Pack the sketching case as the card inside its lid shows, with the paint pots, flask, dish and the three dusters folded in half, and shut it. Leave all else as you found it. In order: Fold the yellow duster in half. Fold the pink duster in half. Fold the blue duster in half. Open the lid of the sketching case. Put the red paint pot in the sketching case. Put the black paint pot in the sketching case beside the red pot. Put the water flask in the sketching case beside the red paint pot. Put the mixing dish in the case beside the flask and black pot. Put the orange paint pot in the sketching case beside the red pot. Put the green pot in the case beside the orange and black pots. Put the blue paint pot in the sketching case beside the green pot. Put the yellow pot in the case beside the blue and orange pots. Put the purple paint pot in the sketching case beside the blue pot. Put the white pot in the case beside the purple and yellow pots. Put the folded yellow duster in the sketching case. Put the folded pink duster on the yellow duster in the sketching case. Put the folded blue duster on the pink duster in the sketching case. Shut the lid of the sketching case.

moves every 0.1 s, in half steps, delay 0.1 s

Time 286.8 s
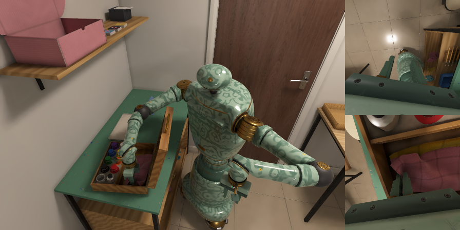C537 R444737407500599489503511599004e452678485 L561708365500600500415500553041e633662362

R501506492494498500500
R501506492
R502506496496498500500
hold
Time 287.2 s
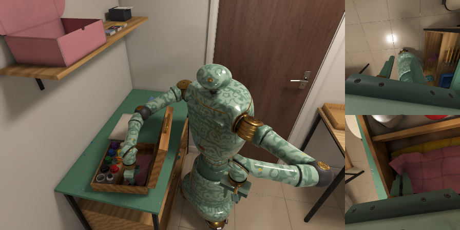C537 R444739405500599486502514599004e453679485 L561708365500600500415500553041e633662362

R500500500
hold
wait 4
R502500498
hold
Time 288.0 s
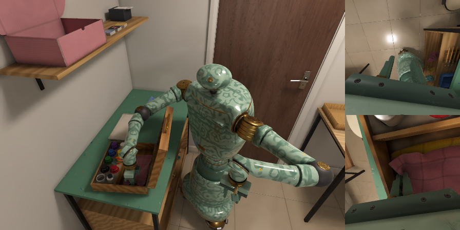C537 R444739405500599485501515599004e453680485 L561708365500600500415500553041e633662362

R500498500
hold
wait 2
R500502506500502500500
R499504512500502500510
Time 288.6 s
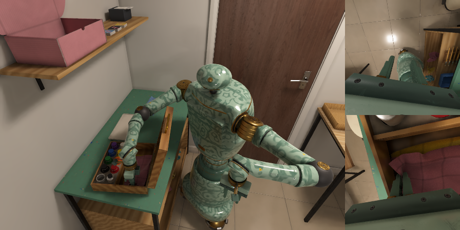C537 R444739404500599485501515599004e453680485 L561708365500600500415500553041e633662362

R501504512
R501502508500500498515
R500498502
R500494500500500500500
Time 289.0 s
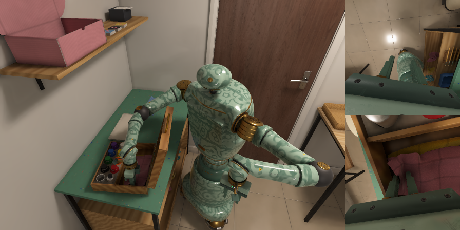C537 R444740406500599485502515599019e452680487 L561708365500600500415500553041e633662362

R500488500
R500482500
R500474498
R500470498500500500503
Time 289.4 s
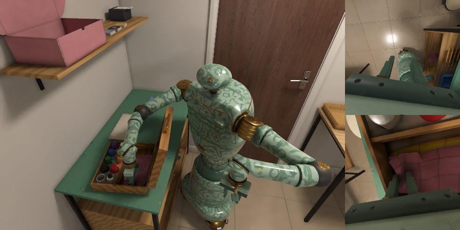C537 R444737406500599485502515599019e451679487 L561708365500600500415500553041e633662362

R498466500500502500500
R496462506500504500506
R495462516504504500500
R494460526508504499504
